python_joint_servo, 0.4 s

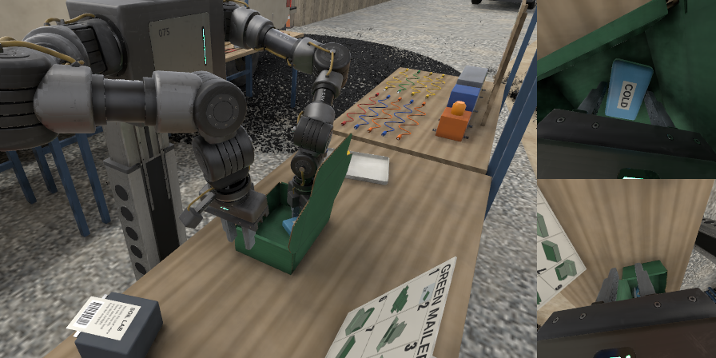R joints 100 48 -105 109 -71 9 61, 494 -289 1027, 0 19 -98, -100 -1 0, 30. L joints 80 2 -117 83 -61 -7 46, 478 45 821, 0 0 -100, 82 -58 0, 67. Torso joints 818. Base. Camera 784 -698 1483, -41 73 -54, 86 50 2
right.servo_j([1.745, 0.835, -1.831, 1.907, -1.243, 0.163, 1.071])
right.gripper.move(0.030)
left.servo_j([1.388, 0.032, -2.047, 1.442, -1.072, -0.122, 0.808])
left.gripper.move(0.067)
torso.move(0.818)
base.move(0.000, 0.000, 0.000)

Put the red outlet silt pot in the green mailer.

right.servo_j([1.745, 0.835, -1.831, 1.908, -1.243, 0.162, 1.072])
left.servo_j([1.421, 0.044, -2.025, 1.489, -1.102, -0.113, 0.838])
